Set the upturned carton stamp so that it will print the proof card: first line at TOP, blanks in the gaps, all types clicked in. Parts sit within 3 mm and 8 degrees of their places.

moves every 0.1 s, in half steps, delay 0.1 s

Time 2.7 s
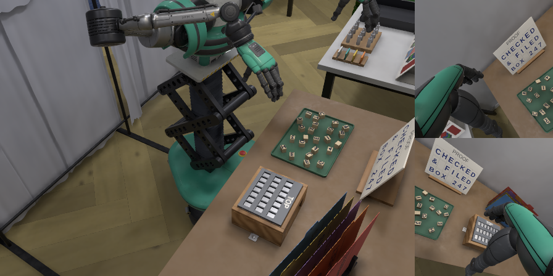C544 R530661464500600501576501435096t515488623i521606624m504606625r487607622l472604602e426619478 L604645519500600501424499566096t515512623i521394624m504394625r487393622l472396602e608631611

hold
R498492501 L498492501e502508490
R498476501e497470508 L496474502e503518479
R499458503499500498500e495446513 L497458504499500498500e500514471
R499448503e496434515 L499450503e495504471
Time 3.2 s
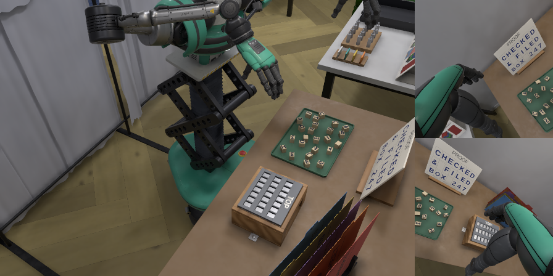C544 R530657464500600501576500435096t515488623i521606624m504606625r487607622l472604602e426617478 L604641519500600500425500566096t515512623i521394624m504394625r487393622l472396602e608632609

R496454502e499440512 L499456503e492504469
R500464500e502444508 L502466499e491504471
R503482496501500502500e504458503 L505482496e490514474
L505498496501500502500e493520477
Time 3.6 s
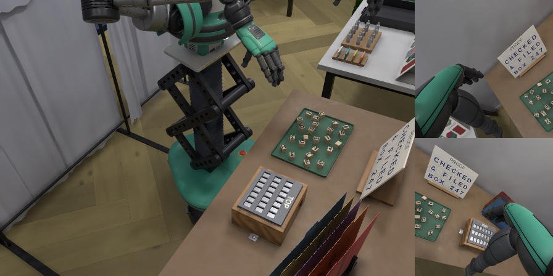C544 R530648465500600500576500434096t515488623i521606624m504606625r487607622l472604602e425604481 L604632520500600500425500566096t515512623i521394624m504394625r487393622l472396602e606633603

R502504499 Le498516486
hold
hold
R498496501
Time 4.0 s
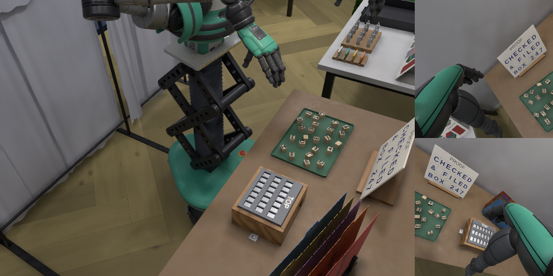C544 R530649464500600501576501435096t515488623i521606624m504606625r487607622l472604602e426602481 L605633519499600500425499566096t515512623i521394624m504394625r487393622l472396602e606636600

B500498499
B499492498
B499483496
B498473493
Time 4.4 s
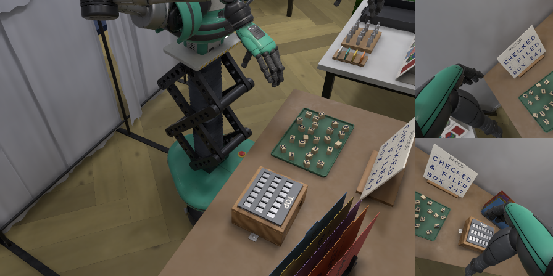C544 R529648463499600500575501434096t515488623i521606624m504606625r487607622l472604602e424602480 L603633518499600500425499566096t515512623i521394624m504394625r487393622l472396602e605636598

B497465490
B497458488
B497452487
B496449486
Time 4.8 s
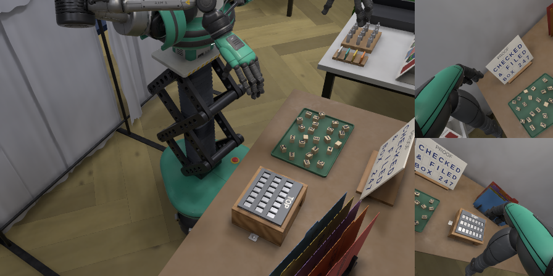C544 R513648450500600501573501432096t515488623i521606624m504606625r487607622l472604602e412602472 L589632503499600500427499568096t515512623i521394624m504394625r487393622l472396602e595636585

B495447486
B495447486
B496449486
B497453487
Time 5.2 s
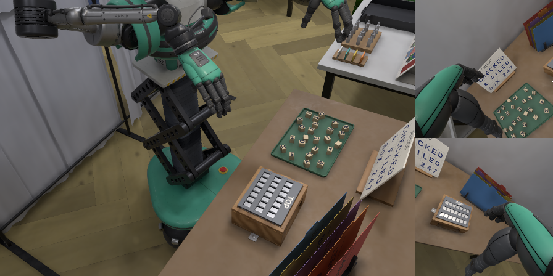C544 R491648434500600501570501429096t515488623i521606624m504606625r487607622l472604602e391602460 L569632483499600500430499571096t515512623i521394624m504394625r487393622l472396602e579636566

B497459489
B497466491
L505500506500500500500 B498475493
B499484496
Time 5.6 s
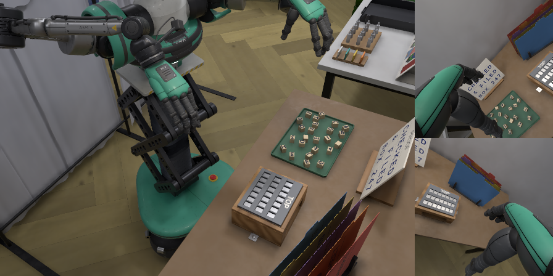C544 R475649422500600501568501427096t515488623i521606624m504606625r487607622l472604602e374602451 L554632469500600501432499573096t515512623i521394624m504394625r487393622l472396602e566636550

B500493497
L506500504 B505496495
B512493488
B520488481
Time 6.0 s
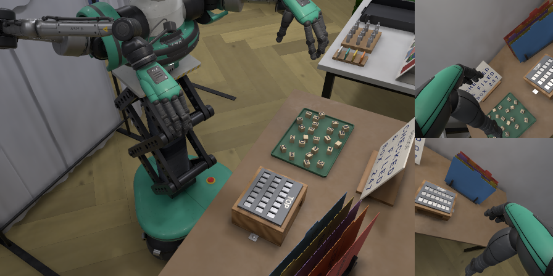C544 R471648420500600500567500426096t515488623i521606624m504606625r487607622l472604602e370602449 L552632465500600500433500574096t515512623i521394624m504394625r487393622l472396602e563636545

B527484474
B532481468
B535478465
B536477464
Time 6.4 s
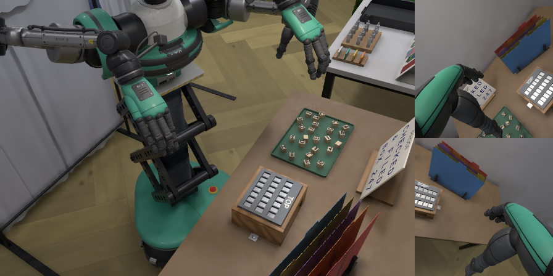C544 R464649403500600501561501420096t515488623i521606624m504606625r487607622l472604602e366602442 L547632442500600501440499580096t515512623i521394624m504394625r487393622l472396602e565636524

B536478464
B533480466
B529482471
B523485477
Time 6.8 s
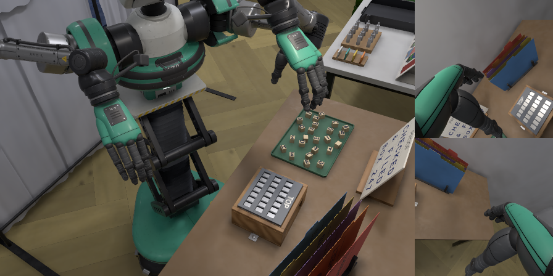C544 R452649385500600501552501415096t515488623i521606624m504606625r487607622l472604602e359602434 L540632415500600501448499585096t515512623i521394624m504394625r487393622l472396602e565636495

B516490484
B508496492
hold
hold
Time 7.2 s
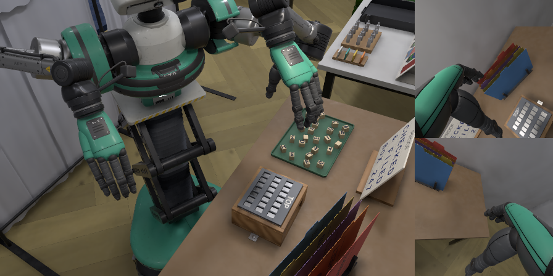C544 R447649378500600501549501413096t515488623i521606624m504606625r487607622l472604602e355602430 L536632404500600501451499587096t515512623i521394624m504394625r487393622l472396602e564636481

hold
hold
hold
hold
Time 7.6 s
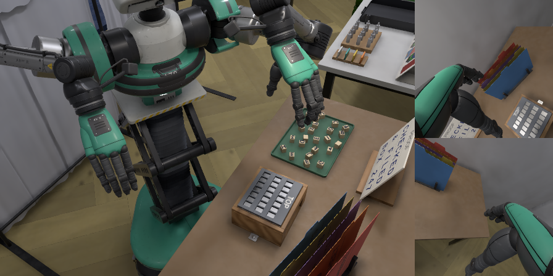C544 R448648379500600501549501413096t515488623i521606624m504606625r487607622l472604602e355602430 L536632405500600501451499587096t515512623i521394624m504394625r487393622l472396602e564636481

hold
hold
hold
hold
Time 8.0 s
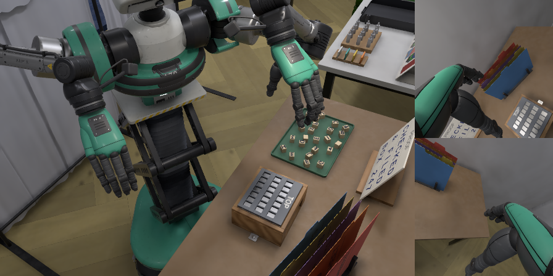C544 R448648379500600501549501413096t515488623i521606624m504606625r487607622l472604602e355602430 L536632406500600501451499587096t515512623i521394624m504394625r487393622l472396602e564636481

R488500503
R477500511
R454500524
R438500532500502500500
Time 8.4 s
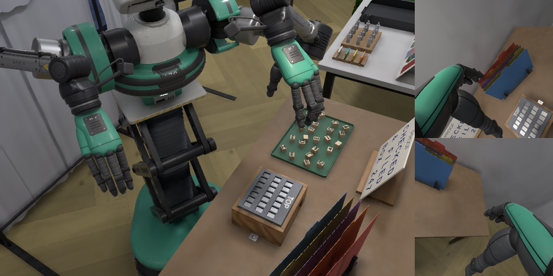C544 R444648381500600501549501413096t515488623i521606624m504606625r487607622l472604602e353605431 L536632405500600501451499587096t515512623i521394624m504394625r487393622l472396602e564636481

R444502531
R463502524499498503500
R471502518499498503500e526662443
R469504519501500502500
